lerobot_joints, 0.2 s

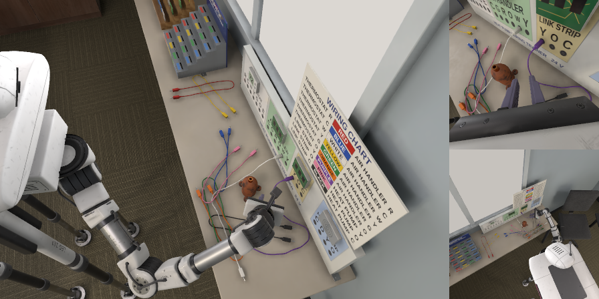R joints 64 60 -57 95 -88 89 -43, 793 -87 900, 31 65 -70, 91 -42 1, 22. Torso joints 569. Base. Camera 609 -462 1850, 6 52 -85, 99 -12 0
{"j1.pos": 63.9, "j2.pos": 60.1, "j3.pos": -57.1, "j4.pos": 95.3, "j5.pos": -87.8, "j6.pos": 88.5, "j7.pos": -42.5, "grip.pos": 20, "t1.pos": 569.0, "forward.pos": 0.0, "left.pos": 0.0, "turn_left.pos": 0.0}

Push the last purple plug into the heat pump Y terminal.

{"j1.pos": 63.5, "j2.pos": 61.6, "j3.pos": -56.7, "j4.pos": 90.5, "j5.pos": -82.4, "j6.pos": 94.4, "j7.pos": -52.6, "grip.pos": 20, "t1.pos": 569.0, "forward.pos": 0.0, "left.pos": 0.0, "turn_left.pos": 0.0}
